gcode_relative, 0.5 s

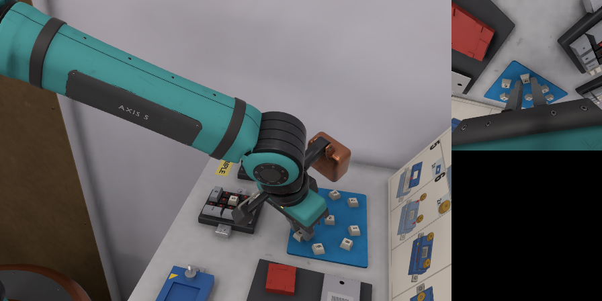R 733 47 24, 28 24 -93, -65 76 0, 18. Camera 623 -497 566, -4 82 -57, 100 3 -1

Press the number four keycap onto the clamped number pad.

G91 G1 X-0.2 Y-0.1 Z6.4 A0.0 B0.1 C0.0 S11.9
